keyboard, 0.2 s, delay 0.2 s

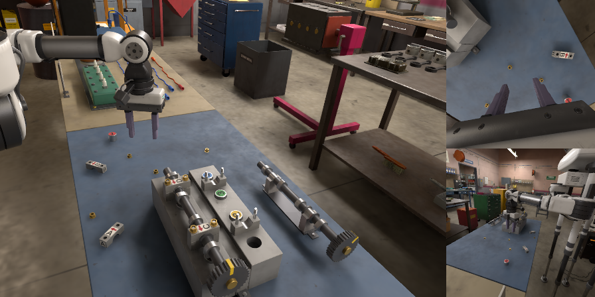R -185 416 733, 0 100 0, -100 0 3, 50. Base. Camera 530, 3 52 85, 100 -6 0

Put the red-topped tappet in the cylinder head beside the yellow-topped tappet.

> a22 f9 w23 q15
